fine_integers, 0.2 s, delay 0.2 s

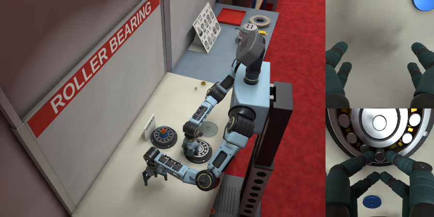R 316 89 52, 0 0 -100, -77 63 0, 12, tips 18 -14 131, 19 15 132, -19 7 128, -19 -7 128. L 467 321 79, 0 0 -100, -87 -49 0, 95, tips 18 55 132, 19 -56 132, -19 -56 132, -19 56 132. Base. Camera 146 1085 1499, 21 -66 -72, -97 -25 -5
31619,8903,5221,13457,-28376,-27,1240,1844,-1359,13106,1857,1501,13156,-1857,697,12777,-1857,-716,12781,46700,32060,7877,-27074,15908,39,9522,1838,5532,13151,1857,-5610,13160,-1857,-5620,13167,-1857,5626,13170,0,0,0

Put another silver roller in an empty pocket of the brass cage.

31602,8881,6334,13460,-28379,-37,4523,1860,-3083,13088,1857,3123,13096,-1857,2890,13043,-1857,-2921,13027,44706,23738,5002,-27066,15901,32,6475,1840,3740,12118,1857,-3957,12281,-1857,-4019,12392,-1857,4029,12394,-5,9,0
